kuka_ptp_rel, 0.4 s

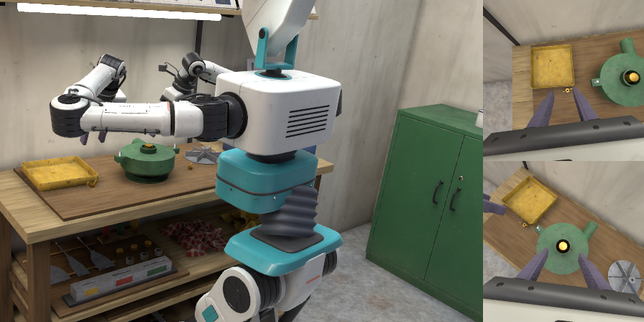R joints 79 14 -69 99 -118 95 53, 509 23 186, 36 17 -92, 40 -92 -1, 77. L joints 83 56 -73 109 -107 88 48, 527 260 182, 37 -2 -93, -6 -100 0, 48. Torso joints 313. Base. Camera -802 1047 708, 63 -70 -34, -71 -70 12

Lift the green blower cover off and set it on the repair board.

R: PTP_REL {A1 -0.16, A2 -2.85, A3 -1.85, A4 -0.95, A5 -3.87, A6 1.45, A7 7.93}
